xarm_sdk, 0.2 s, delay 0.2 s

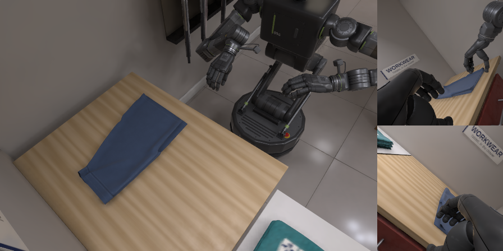R 532 -61 305, 38 5 -93, 92 13 38, 50, tips 15 14 124, 21 79 125, 4 79 125, -13 79 122, -27 82 109. L 451 208 369, 44 -51 -74, -48 57 -67, 43, tips 15 -18 124, 21 -76 126, 4 -76 125, -13 -76 122, -28 -79 110. Base. Camera 1172 399 1110, -40 -43 -81, -66 74 -6
right.set_servo_cartesian([531.5, -61.1, 305.0, 157.7, 0.3, 97.7])
right.set_gripper_position(441)
right.move_thumb(14.7, 14.3, 124.2)
right.move_index(21.5, 79.3, 125.1)
right.move_middle(3.8, 79.0, 125.4)
right.move_ring(-12.9, 79.1, 121.6)
right.move_little(-27.3, 81.7, 109.4)
left.set_servo_cartesian([450.8, 208.3, 368.8, -137.8, 0.1, -139.8])
left.set_gripper_position(384)
left.move_thumb(15.1, -17.7, 124.4)
left.move_index(21.3, -75.9, 125.8)
left.move_middle(4.1, -76.2, 125.5)
left.move_ring(-12.7, -76.5, 121.7)
left.move_little(-27.7, -78.7, 109.6)
base.move(0.0, 0.0, 0.0)

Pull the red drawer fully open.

right.set_servo_cartesian([532.0, -60.7, 304.7, 157.9, 0.3, 97.8])
right.set_gripper_position(444)
right.move_thumb(14.8, 14.8, 124.2)
right.move_index(21.4, 78.7, 125.1)
right.move_middle(3.8, 79.1, 125.4)
right.move_ring(-12.9, 78.5, 121.7)
right.move_little(-27.4, 81.9, 109.4)
left.set_servo_cartesian([451.5, 208.7, 368.5, -137.8, 0.1, -139.8])
left.set_gripper_position(385)
left.move_thumb(15.2, -17.5, 124.4)
left.move_index(21.3, -76.1, 125.8)
left.move_middle(4.1, -75.9, 125.4)
left.move_ring(-12.7, -76.2, 121.7)
left.move_little(-27.7, -78.9, 109.6)
base.move(-28.0, -11.2, 1.9)
